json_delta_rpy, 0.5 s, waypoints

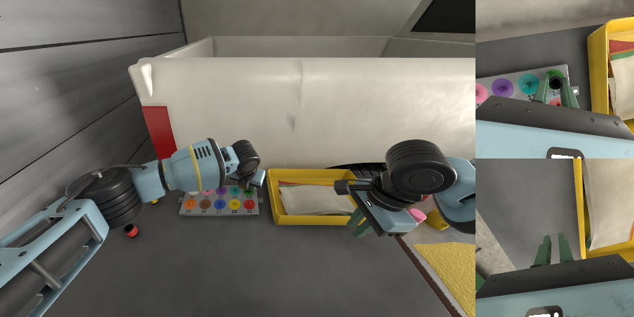R 392 -296 128, -1 0 -100, 100 0 -1, 15. L 599 -43 41, 28 -11 -95, -38 -93 0, 22. Base. Head 0 40. Camera 200 0 516, 77 0 -64, 0 -100 0

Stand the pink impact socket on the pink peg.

{"right": {"position": {"x": 0.5, "y": 0.1, "z": 0.1}}, "left": {"position": {"x": 1.1, "y": 0.0, "z": 0.0}, "rotation": {"roll": 0.1, "pitch": 0.0, "yaw": 0.6}, "grip": 0.33}, "base": {"forward": 0.0, "left": -0.3, "turn_left": 0.0}, "head": {"pan": -0.1, "tilt": 0.0}}
